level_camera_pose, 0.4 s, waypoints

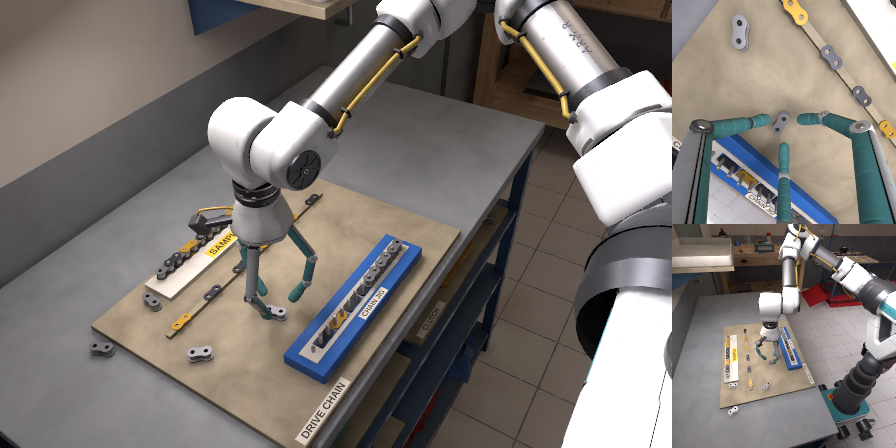R -113 650 584, 0 100 1, 28 -1 96, 41, tips 0 -27 199, 23 13 199, -24 14 199. Base. Camera 694, -2 65 76, 100 3 0
R472662396500600501528499596041t500500500i500500500m500500500 B500500500

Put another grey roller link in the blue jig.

R472667396500600500528499596032t500505500i497498500m504497500
